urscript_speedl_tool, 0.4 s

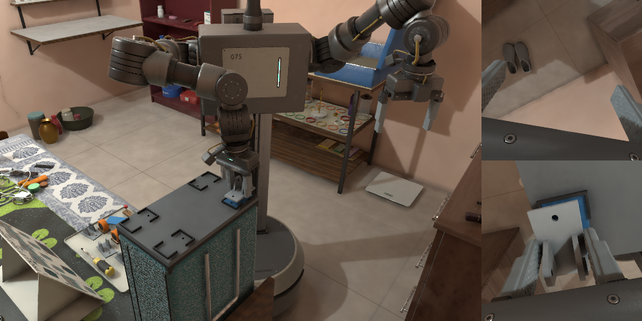R 1 597 836, 7 100 1, -77 5 64, 45. L 385 389 804, 0 100 0, 99 0 11, 110. Base. Camera 1518, 0 52 86, 100 -1 0

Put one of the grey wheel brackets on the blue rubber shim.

speedl(in_tool([-0.004, -0.010, 0.006, 0.00, 0.00, 0.00]), a=5) # right
rq_move(173) # right
speedl(in_tool([0.000, 0.000, 0.000, 0.00, 0.00, 0.00]), a=5) # left
rq_move(0) # left
set_base([0.000, 0.000, 0.000])
